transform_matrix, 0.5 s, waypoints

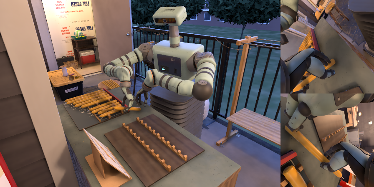R 506 -14 932, 40 -22 -89, 9 98 -20, 15, tips 12 25 104, 18 52 105, 3 53 105. L 385 10 913, 18 16 -97, -4 99 16, 23, tips 13 -22 105, 18 -57 105, 3 -58 105. Base. Camera 1080 711 1468, -63 -64 -44, -70 71 -4
right matrix: -0.910 0.094 0.404 0.506 0.003 0.976 -0.219 -0.014 -0.415 -0.198 -0.888 0.932; gripper: 0.015; thumb: 0.012 0.025 0.104; index: 0.018 0.052 0.105; middle: 0.003 0.053 0.105
left matrix: -0.983 -0.044 0.177 0.385 -0.015 0.987 0.162 0.010 -0.181 0.157 -0.971 0.913; gripper: 0.023; thumb: 0.013 -0.022 0.105; index: 0.018 -0.057 0.105; middle: 0.003 -0.058 0.105
base: 0.000 0.000 0.000

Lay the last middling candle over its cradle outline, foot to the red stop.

right matrix: -0.982 0.133 0.132 0.513 0.135 0.991 0.009 -0.038 -0.130 0.027 -0.991 0.937; gripper: 0.000; thumb: 0.014 0.044 0.098; index: 0.016 0.039 0.100; middle: 0.003 0.047 0.103
left matrix: -0.985 -0.141 0.097 0.397 -0.122 0.976 0.178 0.071 -0.120 0.163 -0.979 0.943; gripper: 0.027; thumb: 0.013 -0.020 0.104; index: 0.018 -0.058 0.105; middle: 0.003 -0.060 0.105
base: 0.000 -0.001 0.001
